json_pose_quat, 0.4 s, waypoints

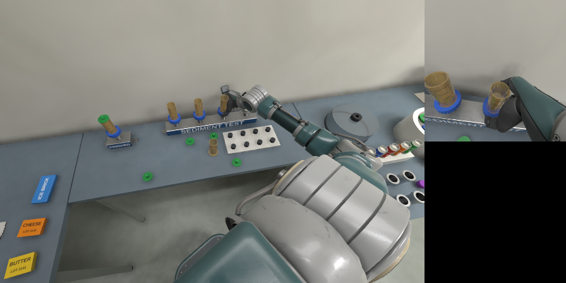R 513 -433 95, 28 33 -90, 75 -66 0, 47, tips 15 14 124, 24 75 125, 6 76 126, -10 40 64, -21 39 58. Base. Head -38 58. Camera 108 -49 709, 42 -33 -85, -62 -78 0
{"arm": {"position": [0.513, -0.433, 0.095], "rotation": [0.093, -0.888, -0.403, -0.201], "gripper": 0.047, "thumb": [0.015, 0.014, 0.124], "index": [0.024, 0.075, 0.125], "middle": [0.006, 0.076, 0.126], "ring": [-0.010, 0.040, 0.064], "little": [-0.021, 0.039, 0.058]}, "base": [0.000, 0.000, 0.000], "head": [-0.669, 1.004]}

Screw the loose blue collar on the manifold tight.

{"arm": {"position": [0.511, -0.435, 0.095], "rotation": [0.010, -0.975, -0.029, -0.218], "gripper": 0.032, "thumb": [0.016, 0.030, 0.122], "index": [0.023, 0.065, 0.124], "middle": [0.006, 0.065, 0.123], "ring": [-0.010, 0.040, 0.060], "little": [-0.021, 0.040, 0.054]}}
